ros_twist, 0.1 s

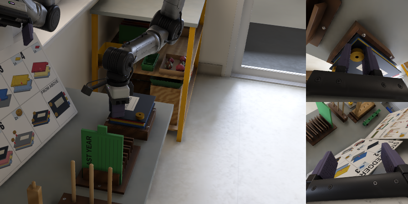R 434 -201 337, 71 42 -57, 68 -61 40, 94. L 319 70 77, 0 0 -100, -87 -49 1, 27. Base. Camera 1425 349 794, -85 -13 -51, -19 98 7

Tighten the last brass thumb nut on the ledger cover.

right_twist: {linear: {x: 0.000, y: 0.000, z: 0.000}, angular: {x: 0.00, y: 0.00, z: 0.00}}
right_gripper: {position: 0.094}
left_twist: {linear: {x: 0.000, y: 0.000, z: 0.000}, angular: {x: 0.00, y: 0.00, z: 0.00}}
left_gripper: {position: 0.000}
cmd_vel: {linear: {x: 0.000, y: 0.000}, angular: {z: 0.00}}
